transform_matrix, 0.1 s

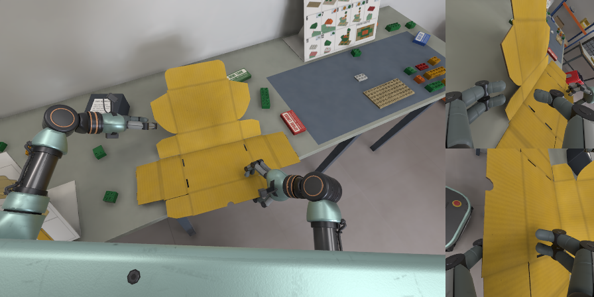R 374 -74 26, 32 62 -72, 79 24 56, 46, tips 0 -32 129, 12 31 131, -12 31 131. L 525 243 116, 41 -72 -57, -48 -70 53, 41, tips 0 29 129, 12 -28 131, -12 -29 131. Base. Head 2 60. Camera 118 4 683, 50 2 -87, 3 -100 0
right matrix: -0.524 0.790 0.317 0.374 0.744 0.244 0.622 -0.074 0.414 0.562 -0.716 0.026; gripper: 0.046; thumb: 0.000 -0.032 0.129; index: 0.012 0.031 0.131; middle: -0.012 0.031 0.131
left matrix: 0.775 -0.483 0.408 0.525 -0.057 -0.696 -0.716 0.243 0.629 0.531 -0.567 0.116; gripper: 0.041; thumb: 0.000 0.029 0.129; index: 0.012 -0.028 0.131; middle: -0.012 -0.029 0.131
base: 0.000 0.000 0.000
head: 0.034 1.047

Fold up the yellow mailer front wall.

right gripper: 0.047; thumb: 0.000 -0.033 0.130
left matrix: 0.657 -0.655 0.372 0.500 -0.262 -0.661 -0.703 0.222 0.707 0.365 -0.606 0.122; gripper: 0.040; thumb: 0.000 0.028 0.130; middle: -0.012 -0.028 0.131
